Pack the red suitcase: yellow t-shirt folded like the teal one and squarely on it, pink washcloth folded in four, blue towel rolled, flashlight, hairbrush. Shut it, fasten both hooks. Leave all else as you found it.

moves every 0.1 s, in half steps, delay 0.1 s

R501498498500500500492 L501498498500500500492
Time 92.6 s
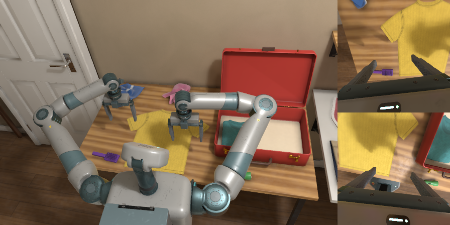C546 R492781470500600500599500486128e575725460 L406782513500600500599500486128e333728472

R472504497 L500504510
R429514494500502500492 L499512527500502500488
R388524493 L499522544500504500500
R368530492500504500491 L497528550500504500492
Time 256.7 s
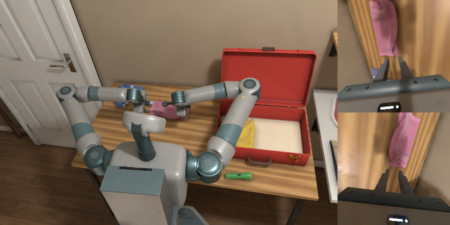C546 R491801538507586551511449585034e570734499 L434804552510587549481550416035e342738518

R520502497506458499500
R516502499504458501500
R514504501504458501497
R513504502506460502500
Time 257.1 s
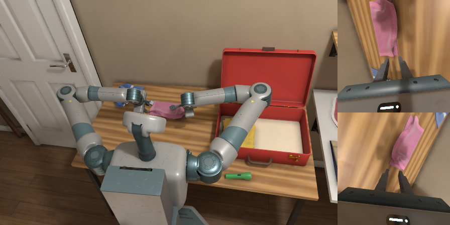C546 R495802538494585553490447584032e581737492 L434803552510586549481550416035e342738518

R510504503508462503500e557516451
R509502502508462503500e552514451
R506502502508462503500
R505504504508464503500
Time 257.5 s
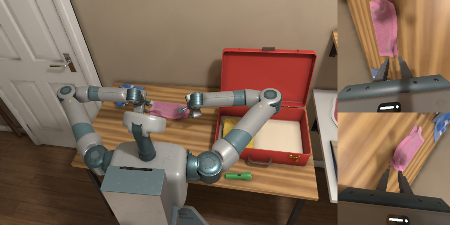C546 R496802539481582553472443578031e590739484 L434804552510586549481550416035e342738518

R501506506506464505500
R500508507508462506500
R498512509508460506500
R497514510510458507500
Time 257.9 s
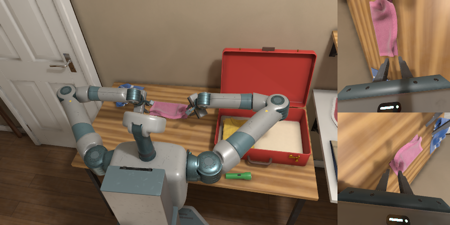C546 R497804540468580551458440568031e597743477 L434804552510586549481550416035e342738518

R494518511508458509500
R492520514510458510500
R492520517510458510500
R491522516510460510500
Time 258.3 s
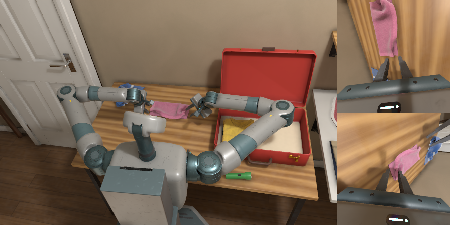C546 R496807542452575545446434553031e601747471 L434803552510586549481550416035e342738518

R491522516508466509500
R489522514508472509500
R488522516505478506500
R486520515505484504500
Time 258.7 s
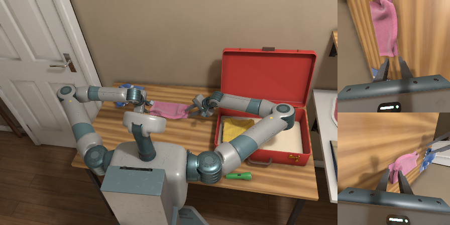C546 R494811545441571538441429538031e603751470 L434803552510586549481550416035e342738518

R485518514e486510522
R482518511502496501500e482506524
R477516510
R474514511
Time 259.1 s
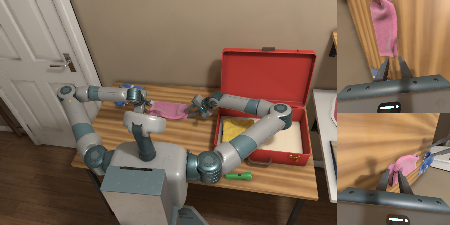C546 R492815548437569536440428534031e601753472 L434803552510586549481550416035e342738518

R481510508
hold
hold
hold
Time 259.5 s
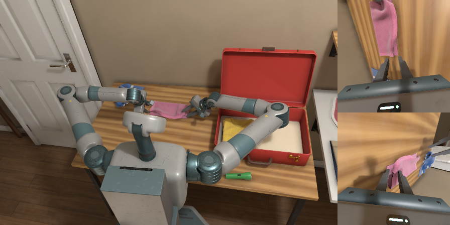C546 R489816549437569536440428534031e599754475 L434804552510586549481550416035e342738518

R497500498 L503506510488500503500
L507516520474500505500
R494500501 L510522530465500506500
R496502502 L510524530464500508500
R494500501 L508522526467500507500
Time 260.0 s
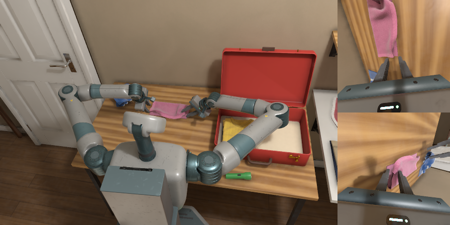C546 R489817549437569536440428534031e598754476 L435806555508592539480540411035e345738520

R494500501 L509522522468500506497
R494500501 L507522520471500505500
R493500502 L505522519475500503500
R492500501 L505524516479500504500
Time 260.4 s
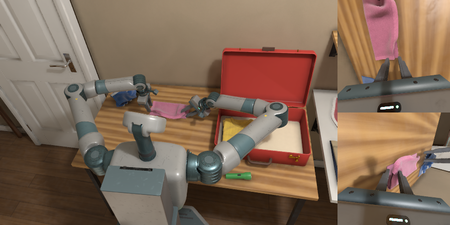C546 R488817550437569536440428534031e598754476 L436810559504598521478521405032e351739523

R492500501 L505522514481500505500
R492500501 L503522512482500504500
R492500501 L503522510485500504500
R492500501 L501522508486500502500
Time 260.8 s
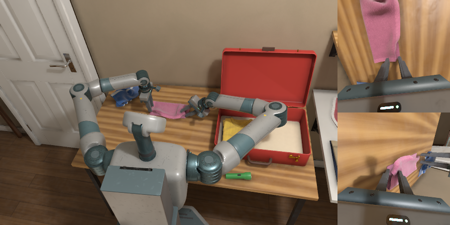C546 R487817550437569536440428534031e597755477 L437814562501600508478508403032e357742526

R490500503 L501520506488500503500
L499514504e520504507
hold
hold
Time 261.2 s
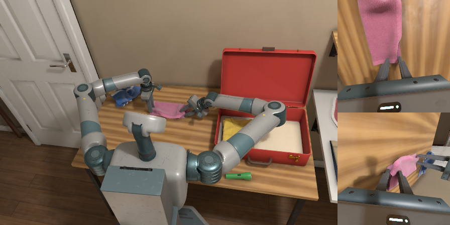C546 R486817551437569536440428534031e596755478 L437818563500600500478500402032e360744527

hold
hold
R498500499500500500493
hold
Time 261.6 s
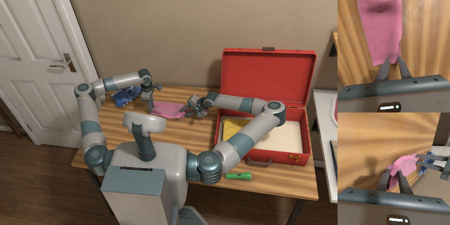C546 R486817551437569536440428534031e596755478 L437818564499600500478500402032e361743527

hold
hold
R498498499500500500494
hold
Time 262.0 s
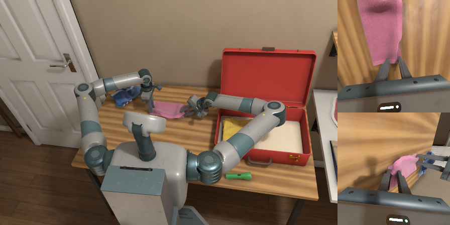C546 R486817551437569536440428534018e596755479 L437818564500600500478500402032e361743527

hold
R498498499
R498498499500500500494
hold
hold
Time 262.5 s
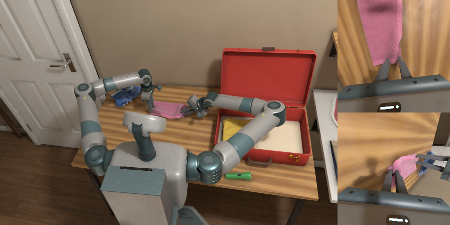C546 R485817551437569535440428534012e596755479 L437818564500600500478500402032e361743527

hold
R498498499501500498496
hold
hold
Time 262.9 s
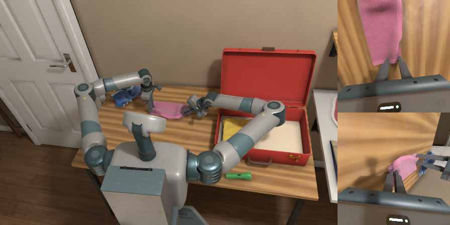C546 R485817551437569536440428534006e596755479 L437818564500600500478500402032e361743527

hold
hold
R498498499500500500495
hold
hold
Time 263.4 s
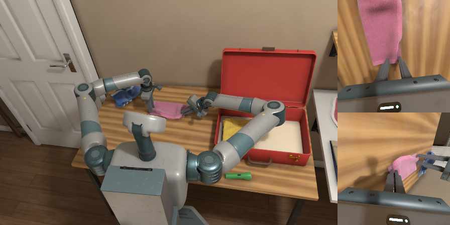C546 R485817551438570536439428534004e596755479 L437818564500600500478500402032e361743527

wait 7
R497498498
hold
hold
hold
hold
L501506498
L501514498
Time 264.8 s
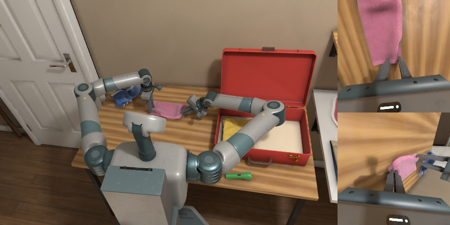C546 R485817551438570536439428534004e595755479 L437818564500600500478500402032e361743527

L500522497
L498522499
L498520499
L498518499
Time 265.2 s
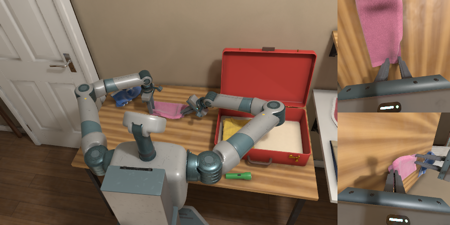C546 R485817551438570536439428534004e595755479 L437821564499600500478500402032e361745528

L498512499
L498508499
L498506499
L498504499
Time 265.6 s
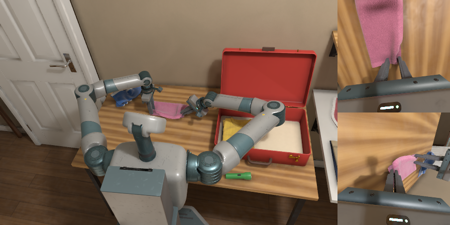C546 R485817551438570536439428534004e595755479 L437821564500600501478501402031e361746528

hold
L500504497
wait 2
L498502499500500500495
L499502502
L499502502497500500495
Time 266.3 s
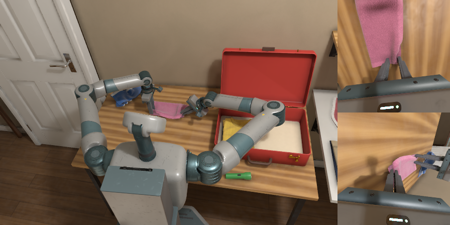C546 R485817551438570536439428534004e595755479 L438821564500600501478501402026e361745528

L500502503
L500502503499500502495
L500502503500500500500
L500502503500500500494
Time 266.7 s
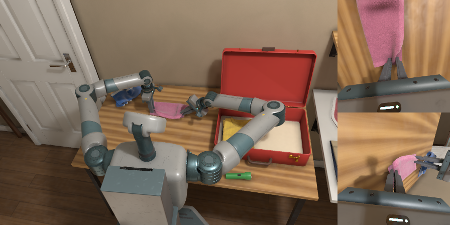C546 R485817551438570536439428534004e595755479 L438821565500600500478500402016e361746528

L499502504
L499502504500500500497
L501502506
hold
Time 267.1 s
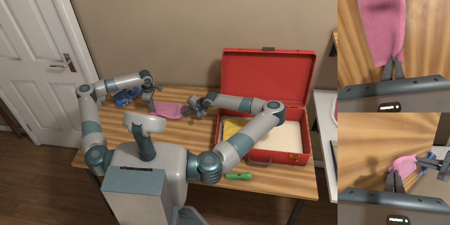C546 R485817551438570536439428534004e595755479 L438821565500600500478500402009e362746528

L502502504
L500502503
hold
hold
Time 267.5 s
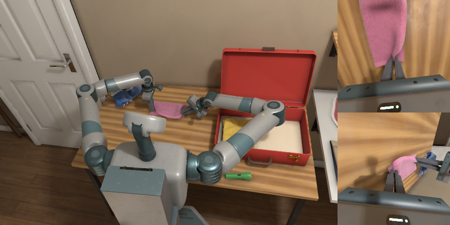C546 R485817551438570536439428534004e595755479 L438821566499600500478500402009e362746528

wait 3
R498492499495506496500 L500490497
R498484499489512494500 L500480497
R498474499484518491500 L499470494
R500470497484520488500 L498464493
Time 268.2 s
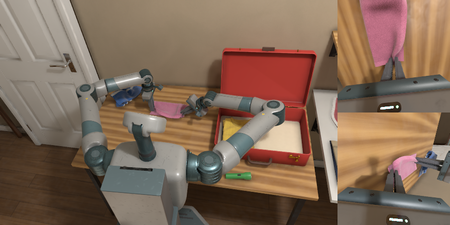C546 R485817551439571536440430537004e595753480 L438820566499600500478500402009e362745528

R500468497484522488500 L499460492498500499500
R500468497484522488500 L499460492
R498466496483524490500 L500458490
R498464496483524490500 L498458489
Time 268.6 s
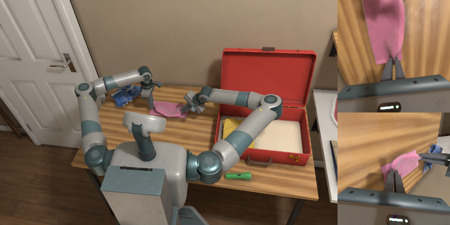C546 R485812551448578536441437550004e592747483 L438814565500600500478500402009e362742528

R498462496483524490500 L498456486
R498460493482526487500 L498454483503500500500
R499456492482528487500e463442522 L499452482e492470494
R498454486481530488500e465440519 L499450479503500500500
